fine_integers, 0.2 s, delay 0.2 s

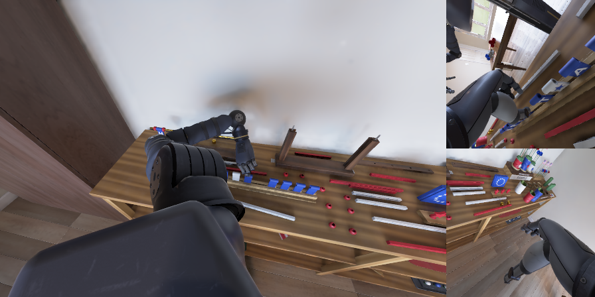R 510 -201 1177, 0 0 -100, 100 0 0, 96, tips 15 -12 123, 21 106 124, 4 106 125, -13 107 122, -28 104 102. L 312 397 961, 40 -24 -88, 52 86 0, 19, tips 15 -23 124, 15 -71 125, 6 -44 74, -10 -41 66, -22 -39 59. Base. Head 70 46. Camera 78 76 1487, 24 65 -72, 94 -34 0
51045,-20077,117696,22211,22212,-5,9600,1495,-1204,12306,2111,10564,12424,396,10632,12533,-1254,10668,12163,-2814,10435,10223,31237,39724,96145,7140,25714,-1739,1943,1500,-2291,12429,1540,-7072,12523,636,-4397,7370,-973,-4062,6578,-2170,-3868,5931,0,0,0,12223,8008

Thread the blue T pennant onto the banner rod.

51046,-20094,117692,22214,22215,-4,9600,1492,-1200,12307,2112,10562,12425,393,10631,12533,-1256,10666,12164,-2816,10434,10224,31349,39489,95972,7263,25616,-1909,1973,1521,-2320,12427,1534,-7025,12527,632,-4407,7392,-976,-4058,6515,-2151,-3861,5925,3,1,2,12197,8002
